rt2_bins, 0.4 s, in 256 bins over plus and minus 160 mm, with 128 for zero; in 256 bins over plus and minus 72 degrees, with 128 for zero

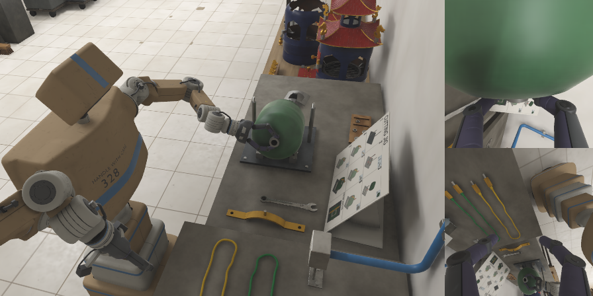R 335 -329 334, 15 31 -94, -91 42 0, 69, tips 0 -44 146, 0 43 147. L 552 331 184, 94 12 -32, 28 28 92, 30, tips 0 21 146, 0 -25 146. Base. Camera 697 -715 1066, -24 72 -65, 96 27 -6

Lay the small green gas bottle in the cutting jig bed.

0 128 127 128 128 128 128 114 128 128 128 128 128 128 128 121 92 151 128 128 225 128 129 129 128 128 127 128 128 128
